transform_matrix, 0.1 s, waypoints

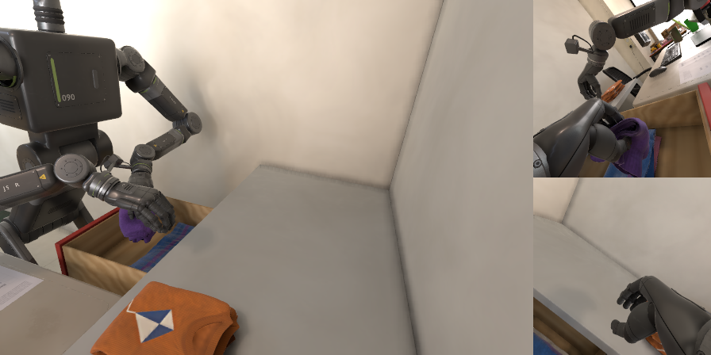R 440 -118 893, 39 20 -90, 88 20 43, 28, tips 15 25 124, 21 68 125, 4 68 125, -12 69 121, -28 71 109. L 253 -25 814, 31 -38 -87, -54 68 -49, 13, tips 17 -35 123, 21 -63 124, 4 -64 124, -13 -61 122, -27 -62 109. Base. Camera 875 -593 1304, -32 86 -40, 92 38 9
right matrix: -0.268 0.880 0.391 0.440 0.959 0.203 0.200 -0.118 0.096 0.429 -0.898 0.893; gripper: 0.028; thumb: 0.015 0.025 0.124; index: 0.021 0.068 0.125; middle: 0.004 0.068 0.125; ring: -0.012 0.069 0.121; little: -0.028 0.071 0.109
left matrix: -0.779 -0.543 0.314 0.253 -0.627 0.680 -0.381 -0.025 -0.006 -0.494 -0.870 0.814; gripper: 0.013; thumb: 0.017 -0.035 0.123; index: 0.021 -0.063 0.124; middle: 0.004 -0.064 0.124; ring: -0.013 -0.061 0.122; little: -0.027 -0.062 0.109
base: 0.000 0.000 0.000

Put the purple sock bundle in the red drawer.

right matrix: -0.271 0.882 0.385 0.441 0.957 0.206 0.202 -0.118 0.098 0.424 -0.900 0.892; little: -0.028 0.072 0.109
left matrix: -0.829 -0.495 0.261 0.232 -0.559 0.737 -0.380 -0.039 -0.005 -0.461 -0.888 0.794; gripper: 0.001; thumb: 0.016 -0.044 0.120; index: 0.021 -0.059 0.123; middle: 0.004 -0.062 0.124; ring: -0.012 -0.060 0.121
